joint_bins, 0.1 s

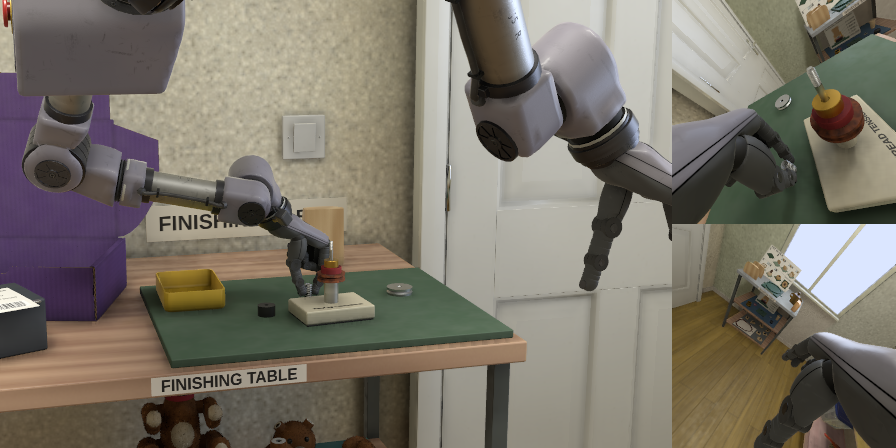R joints -45 118 120 16 -27 104, 487 -386 271, 0 0 -100, 100 0 0, 96, tips 15 -12 123, 26 105 124, 5 106 125, -16 106 122, -40 102 103. L joints -21 33 102 8 -46 38, 379 474 45, 2 1 -100, -94 -35 -2, 2, tips 15 -32 124, 21 -54 126, 5 -45 64, -12 -42 57, -28 -39 52. Torso joints 787. Base. Camera -78 -1260 524, 27 94 -20, 96 -28 0

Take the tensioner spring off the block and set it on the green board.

128 128 128 128 128 128 255 128 128 128 128 128 128 128 128 128 128 128 128 128 128 128 129 125 125 127 130 126 0 128 128 128 128 128 128 128 128 128 128 128 128 128 128 128 128 128 128 128
